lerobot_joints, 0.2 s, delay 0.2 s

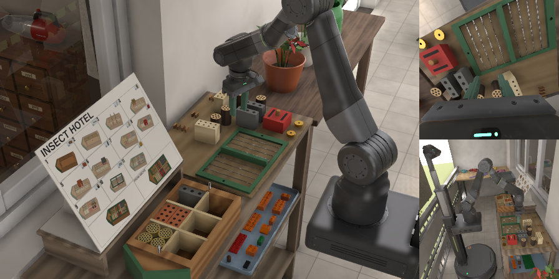R joints 18 39 85 0 56 2, 518 -219 971, 0 1 -100, 35 94 1, 41. Torso joints 492. Base. Camera -94 1282 1995, 35 -74 -58, -90 -43 0
{"j1.pos": 18.4, "j2.pos": 39.0, "j3.pos": 85.0, "j4.pos": 0.5, "j5.pos": 55.9, "j6.pos": 1.7, "grip.pos": 37, "t1.pos": 492.2, "forward.pos": 0.0, "left.pos": 0.0, "turn_left.pos": 0.0}

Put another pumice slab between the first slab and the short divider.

{"j1.pos": 26.4, "j2.pos": 44.7, "j3.pos": 76.9, "j4.pos": 0.0, "j5.pos": 58.7, "j6.pos": -21.1, "grip.pos": 37, "t1.pos": 492.2, "forward.pos": 0.1, "left.pos": -0.1, "turn_left.pos": 0.0}
